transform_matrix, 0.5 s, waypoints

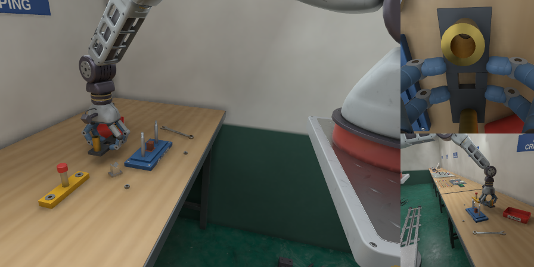R 825 -248 36, -1 0 -100, 100 -1 -1, 38, tips 18 -27 131, 18 27 129, -18 27 129, -18 -27 130. Base. Camera 369 401 416, 21 -89 -40, -97 -24 4
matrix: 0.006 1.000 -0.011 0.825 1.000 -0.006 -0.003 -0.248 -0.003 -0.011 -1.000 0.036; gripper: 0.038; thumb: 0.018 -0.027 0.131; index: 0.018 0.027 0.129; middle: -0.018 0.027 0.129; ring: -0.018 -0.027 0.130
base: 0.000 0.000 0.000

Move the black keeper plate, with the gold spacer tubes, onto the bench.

matrix: 0.006 1.000 -0.003 0.840 1.000 -0.006 -0.004 -0.242 -0.004 -0.002 -1.000 -0.003; gripper: 0.023; thumb: 0.018 -0.015 0.125; index: 0.018 0.007 0.119; middle: -0.018 0.007 0.121; ring: -0.018 -0.007 0.120
